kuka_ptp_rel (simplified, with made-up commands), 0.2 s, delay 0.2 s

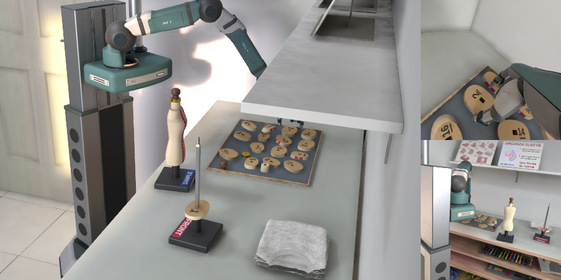R joints -47 66 80 -4 17, 508 511 45, -9 16 -98, 84 55 1, 49, tips 15 3 124, 15 90 125, 6 44 75. Torso joints 730. Base. Camera 1542 -1178 861, -60 68 -42, 74 67 3

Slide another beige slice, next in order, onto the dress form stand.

PTP_REL {A1 -0.01, A2 -0.02, A3 -0.05, A4 0.06, A5 0.01}
GRIP(48.6)
